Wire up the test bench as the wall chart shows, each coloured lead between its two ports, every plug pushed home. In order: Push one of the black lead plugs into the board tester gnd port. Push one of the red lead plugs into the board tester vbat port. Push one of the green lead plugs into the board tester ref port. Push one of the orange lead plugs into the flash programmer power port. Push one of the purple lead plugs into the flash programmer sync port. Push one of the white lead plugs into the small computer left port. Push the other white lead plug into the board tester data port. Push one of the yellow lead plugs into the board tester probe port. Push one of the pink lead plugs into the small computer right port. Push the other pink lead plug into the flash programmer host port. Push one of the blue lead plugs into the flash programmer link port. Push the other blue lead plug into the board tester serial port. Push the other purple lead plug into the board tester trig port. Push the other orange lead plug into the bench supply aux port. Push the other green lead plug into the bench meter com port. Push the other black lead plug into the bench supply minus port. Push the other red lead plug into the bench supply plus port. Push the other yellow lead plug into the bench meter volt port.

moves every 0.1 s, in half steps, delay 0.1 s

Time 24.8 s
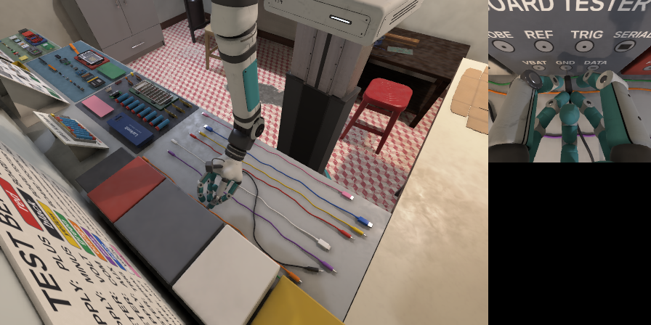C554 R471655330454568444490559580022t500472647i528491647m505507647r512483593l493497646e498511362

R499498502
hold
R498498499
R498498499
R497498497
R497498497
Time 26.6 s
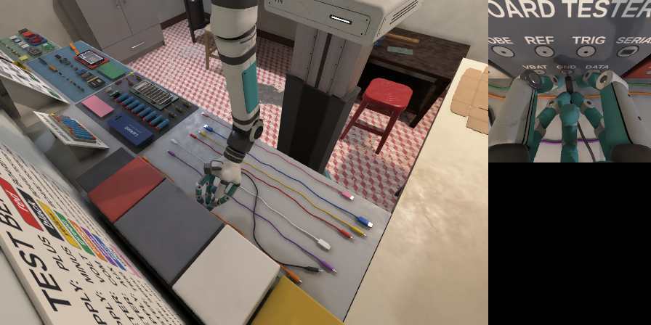C554 R470656328453567442489560579023t500472647i528491647m505507647r512483593l494498645e498511362

R496502488m498496498
R489496488m497494496
R488496492m497493496l504501497
R489494490497500501500
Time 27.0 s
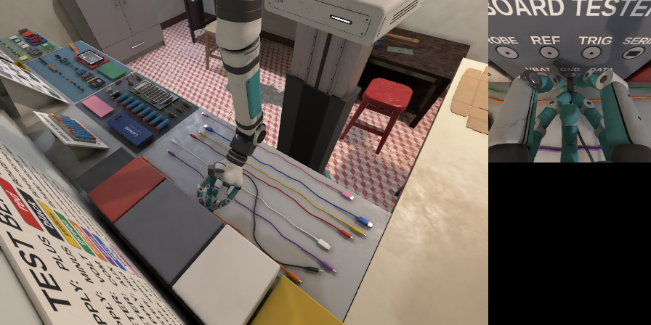C554 R470656326450562440486563577023t500472647i528491647m505508647r512483593l494498645e499516361

R488494487m498492496l504501498
R486494487m499492496l503500499
R486494487
R486496485
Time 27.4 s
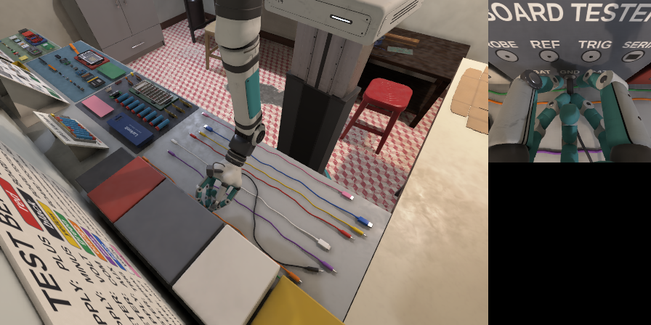C554 R469656325450563440486563577023t500472647i528491647m503509647r512483593l492500646e499515361

R488498487
R493500495
R496500499
R501500504
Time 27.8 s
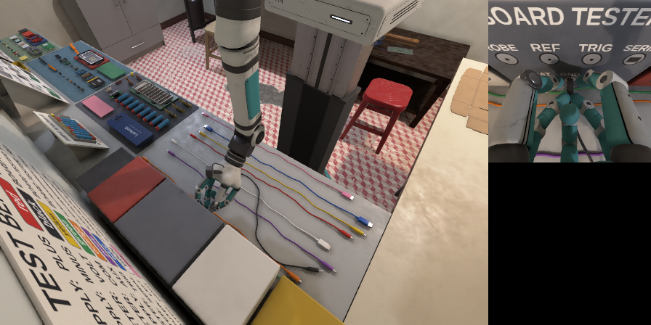C554 R469656325450562439486563576023t500472647i528491647m504508646r512483593l493499646e499515361

R504502508
R505500510
Rl502502499
Rl502502499
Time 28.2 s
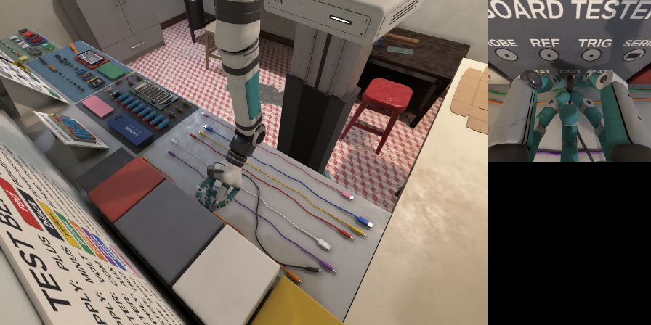C554 R470656326450562439486564576021t500472647i528491647m506504645r512483593l494496646e499516361

hold
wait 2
Rm500505502l496501501
hold
Rm500505501
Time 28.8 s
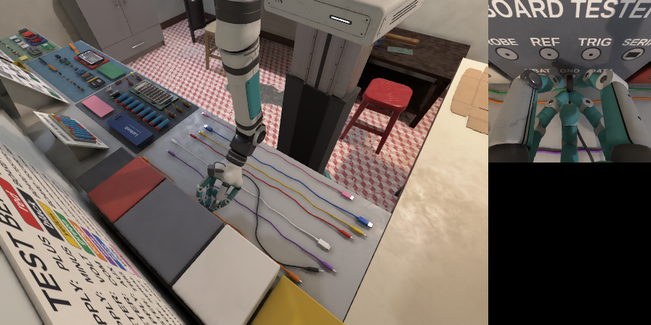C554 R470656326450562439486564576021t500472647i528491647m505504645r512483593l493496646e499516361

Rm501504501l496500500
Rm502504501
Rl498499500
Rm501502501
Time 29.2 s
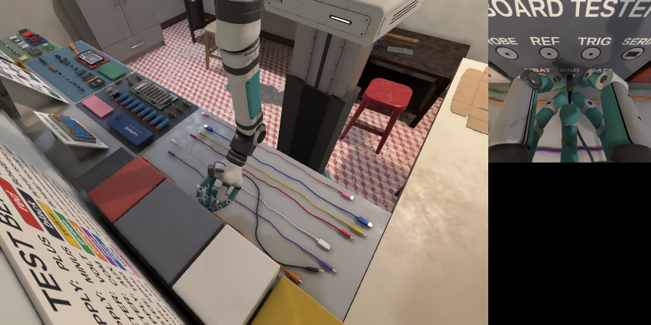C554 R470656326450562439486564576023t500472647i528491647m506508646r512483593l489497646e499516361

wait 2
R501494504
R504490508
R508482513
R511474523
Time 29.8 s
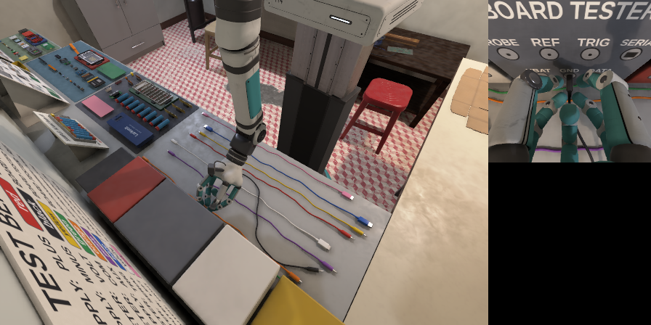C554 R470655326450562439486564576025t500472647i528491647m507510647r512483593l489496646e499515361

R514468532500502500500
R516466539500504500500
R515466543500510500500
R511470546501516498500
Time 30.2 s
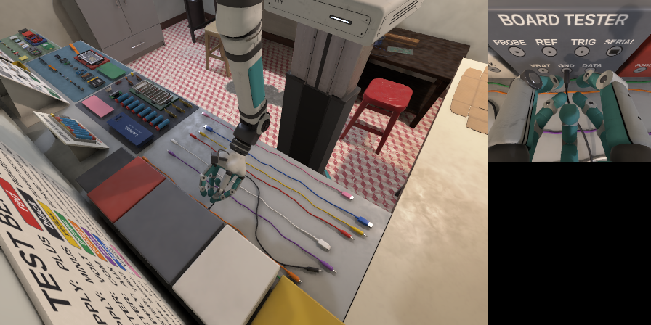C554 R473649332449562440487563576025t500472647i528491647m507510647r512483593l489496646e499510362

R508476543501524498500
R503484541500530500500
R498488535500534500500
R497490533501536498500
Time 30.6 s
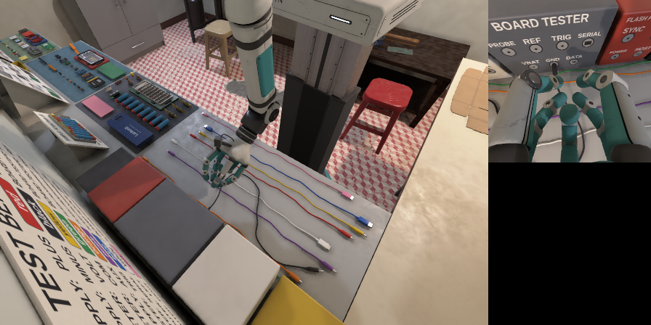C554 R474645342441563449500563577025t500472647i528491647m507510647r512483593l489496646e503505360

R496490530503536499500
R495492532503538499500
R493494532501538498500
R491496531501538498500
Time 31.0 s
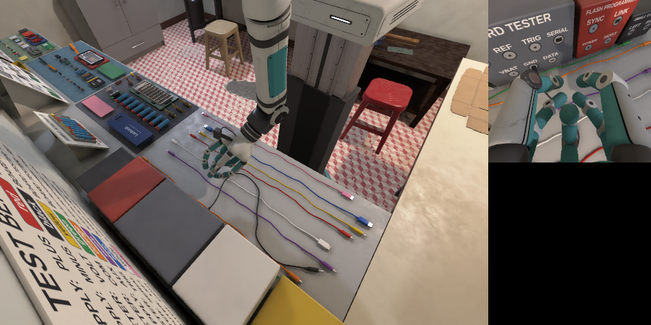C554 R473643349430564467522562575025t500472647i528491647m507510647r512483593l489496646e510502357

R490498530501538498500
R488498530501538498500
R486500529501538496500
R486500529501536496500
